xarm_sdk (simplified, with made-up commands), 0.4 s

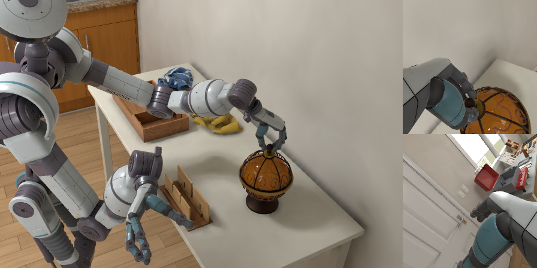R 489 -588 479, 69 -68 -25, -70 -72 0, 119, tips 21 -14 152, 30 130 154, 6 130 155. L 831 29 299, 0 0 -100, -99 -11 0, 18, tips 23 -40 152, 33 -78 154, 9 -79 154. Base. Camera 558 -1369 1379, 1 80 -59, 100 1 2
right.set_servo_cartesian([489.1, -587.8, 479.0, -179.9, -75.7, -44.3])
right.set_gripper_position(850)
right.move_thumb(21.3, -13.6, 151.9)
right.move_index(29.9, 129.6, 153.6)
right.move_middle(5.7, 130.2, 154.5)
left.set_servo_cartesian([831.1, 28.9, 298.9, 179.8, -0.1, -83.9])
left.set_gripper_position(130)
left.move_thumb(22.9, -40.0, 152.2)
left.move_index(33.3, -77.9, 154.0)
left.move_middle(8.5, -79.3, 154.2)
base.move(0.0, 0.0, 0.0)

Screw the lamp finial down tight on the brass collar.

right.set_servo_cartesian([489.8, -587.7, 478.7, -180.0, -75.7, -44.2])
right.move_thumb(21.2, -13.5, 151.9)
left.set_servo_cartesian([831.5, 31.4, 297.7, 180.4, -0.4, -132.8])
left.set_gripper_position(23)
left.move_thumb(21.3, -53.1, 148.1)
left.move_index(32.4, -72.0, 152.1)
left.move_middle(8.3, -72.1, 151.3)
base.move(0.2, -0.1, 0.0)
